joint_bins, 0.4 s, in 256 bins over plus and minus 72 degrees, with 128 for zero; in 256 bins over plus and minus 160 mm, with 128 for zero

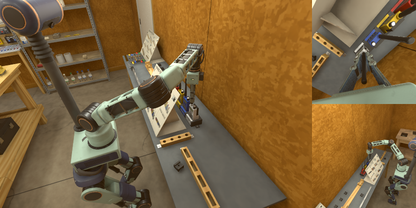R joints -140 -61 -92 84 -61 91 -102, 568 45 1021, 1 0 -100, 56 83 1, 13. Torso joints 330. Base. Camera 183 -639 1590, 19 77 -61, 95 -30 -9

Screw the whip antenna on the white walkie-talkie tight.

127 139 115 129 140 119 211 0 128 128 128 128
